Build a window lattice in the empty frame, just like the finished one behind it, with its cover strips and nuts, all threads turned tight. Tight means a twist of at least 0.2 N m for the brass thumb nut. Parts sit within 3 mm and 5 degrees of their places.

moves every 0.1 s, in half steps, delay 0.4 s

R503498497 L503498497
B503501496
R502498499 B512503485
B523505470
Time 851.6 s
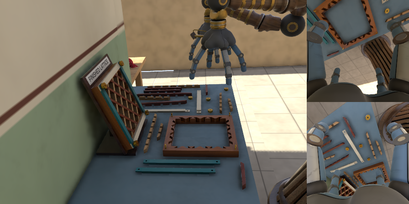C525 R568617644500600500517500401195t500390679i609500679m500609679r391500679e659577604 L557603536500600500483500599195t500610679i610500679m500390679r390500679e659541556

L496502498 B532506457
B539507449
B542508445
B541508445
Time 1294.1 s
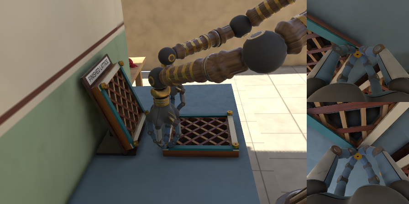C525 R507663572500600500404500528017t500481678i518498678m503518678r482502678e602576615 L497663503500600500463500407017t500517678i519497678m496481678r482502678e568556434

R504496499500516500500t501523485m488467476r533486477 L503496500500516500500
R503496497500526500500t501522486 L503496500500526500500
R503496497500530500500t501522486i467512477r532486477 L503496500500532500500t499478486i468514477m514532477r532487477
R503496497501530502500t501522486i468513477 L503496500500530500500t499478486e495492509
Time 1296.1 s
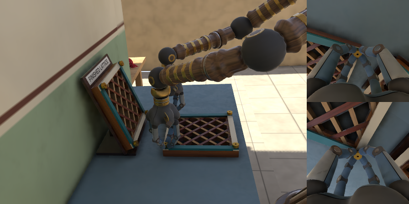C525 R508663572500600500412500548017t500481678i518500678m501518679r481500679e602577614 L497663503500600500443500418017t500518679i519500678m500481678r482499679e567554435

Rt500498499i501500499m499501499r498499499 Lt500501499i501501499m501499499r499499499
Rt500497499i502500499m499502499r498499499 Lt500502499i502501499m501498499r499499499
Rt500491500i509500500m498510499r491499499 Lt500509499i509500500m501491500r492499499
R503498500t500493501i508501500m498509500r491499500 Lt500509499i509500501m501491500r490500499
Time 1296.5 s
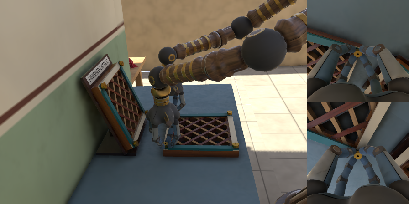C525 R508663572500600500413500549022t500479678i521499679m503521679r479501679e602577613 L498663503500600500442500418022t500520680i521500678m498478679r479500680e567554435

Rm499506500r494499500 Lt500506500i506500501m501494501r493500500
Rm499502501
hold
hold
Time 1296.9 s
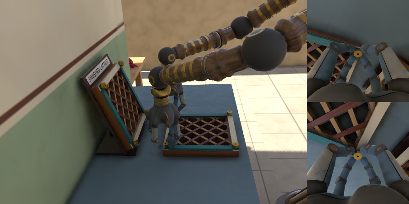C525 R508663572500600500413500550037t500472678i527499678m501528678r472500678e602577613 L498663503500600500442500419036t500528679i527500678m500472678r473499678e567554435

hold
hold
L500500500
hold
L503500500
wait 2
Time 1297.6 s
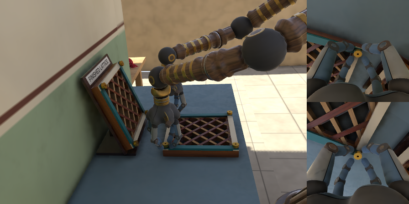C525 R508663572500600500413500550040t500471678i529500678m500530679r470500678e602577613 L497663503500600500442500419040t500530679i529500678m500470679r470500679e567554435

R503488500t500496500i504500500m500503499r497500500 L502486499t500503500i504500500m500497500r497500500
R503472500t500491500i509500500m500508499r491500500 L503472500t500509500i509500500m500492500r492500500
R504452502500496500500t500486500i514500500m500514500r486500500 L504452499500496500500t500514500i514500500m500487500r487500500
R511438504500492500500t500484501i517500501m500517501r483500501e496482524 L509438492500492500500t500516500i517500500m500483500r483500500
R531434513500482500500t500483501i518500501m500518501r482500501e513486544 L524434475500482500500t500517500i518500500m500482500r482500500e501468450
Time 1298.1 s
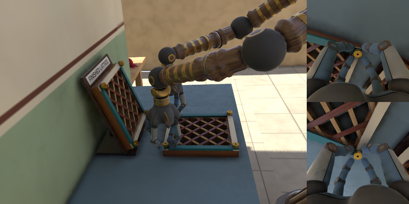C525 R508662572500600500413500550041t500470678i530500678m500530679r470500678e602577614 L497662503500600500442500419041t500530679i530500678m500469679r469500679e567554435

R554438526500474500500t500484500i517500500m500517500r483500500e531498557 L545438461500474500500t500516500i517500500m500483500r483500500e510472430
R572450534500472500500e545508562 L558448448502472499500e521480418
R581462540499470498500e550510562 L566462441500470497500
R582472541500470497500e555510558 L568472437500470497500
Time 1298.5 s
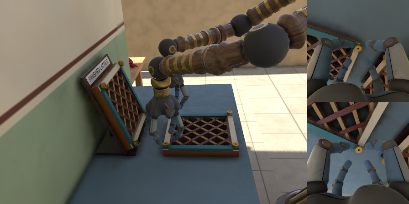C525 R510650573500600500410500543078t500451679i548500679m500548679r452500679e604575621 L500650501500600500448500414078t500549679i548500678m500452679r452500679e567548426

R584478543500470497500e558510556 L569478436500470497500m500499500
R585480542500470497500e560508555 L571480435500470497500
R585482542500470497500e561504553 L571480435500470497500
R585482542499472496500e560500549 L569480436499472498500
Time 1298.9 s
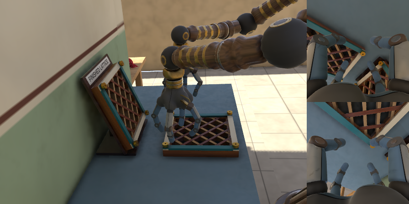C525 R527641581499600500402499522099t500440679i559500679m500559679r441500679e617578635 L513641488499600500469500405099t500560679i559500678m500441679r441500679e573544407

R581482540499472496500 L566482441499474498500
R569484534500476497500e547486545 L556486449500476497500
R555488527500482497500e530464550 L546490458500480497500
R539492520500486497500e519464539 L533492471500486497500
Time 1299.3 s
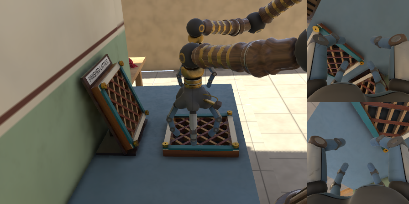C525 R545636590499600500400499499099t500440679i559500679m500559679r441500679e632579648 L528636474499600500491500400099t500560679i559500678m500441679r441500679e585544389

R524496514500490497500 L522494482499492498500
R513498507 L511498491499496498500
hold
hold
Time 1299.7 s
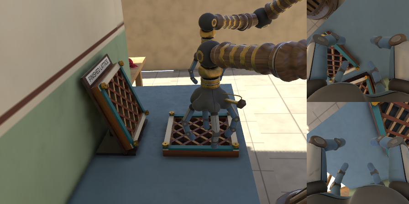C525 R558633596499600500401499484099t500440679i559500679m500559679r441500679e642574658 L538633465499600501506501400099t500560679i559500678m500441679r441500679e594544379

hold
hold
hold
hold
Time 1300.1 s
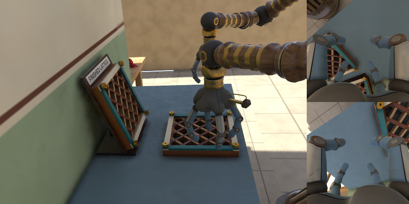C525 R559633597500600500402500482099t500440679i559500679m500559679r441500679e643574659 L539633464500600500508500400099t500560679i559500678m500441679r441500679e595544378

hold
hold
hold
hold
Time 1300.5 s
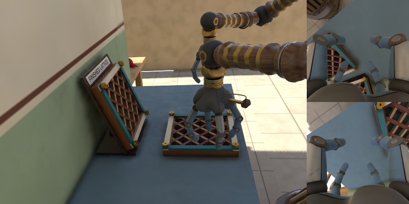C525 R559633597500600500402500482099t500440679i559500679m500559679r441500679e643574659 L539633464500600500508500400099t500560679i559500678m500441679r441500679e595544378

hold
hold
hold
hold
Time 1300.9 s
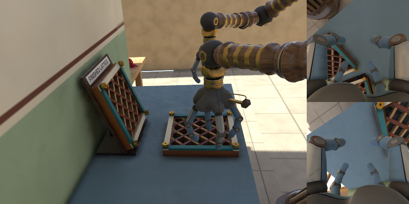C525 R559633597500600500402500482099t500440679i559500679m500559679r441500679e643574659 L539633464500600500508500400099t500560679i559500678m500441679r441500679e595544378

done
